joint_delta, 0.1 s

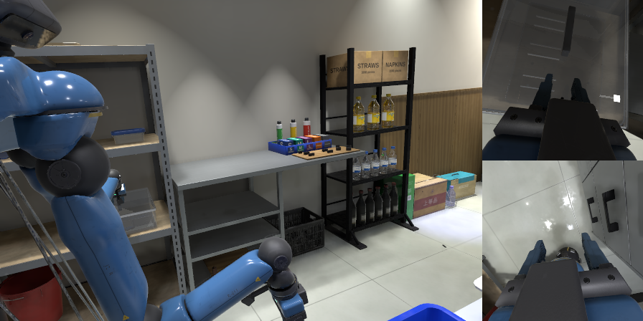R joints 30 4 113 0 -106 0, 430 -417 664, 16 -9 -98, -50 -87 0, 69. L joints 49 25 87 -13 -73 19, 456 730 738, 24 62 -75, 93 -36 0, 38. Torso joints 468. Base. Camera -45 -781 1234, 67 71 -22, 72 -69 -7

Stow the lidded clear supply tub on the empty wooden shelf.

R501500500501500500500 L474414627485453514500 B500500500
